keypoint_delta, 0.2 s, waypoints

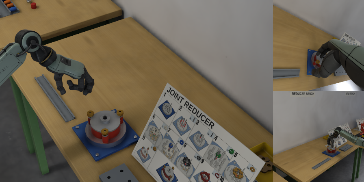R -227 984 1141, 0 100 -1, 100 0 9, 60, tips 19 17 149, 31 95 150, 8 96 150, -13 48 80. Base. Camera 1975, 0 66 76, 100 0 0

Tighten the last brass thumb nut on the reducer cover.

R488493508495500494502500512t500500500i500500500m500500500r500500500 B500500500
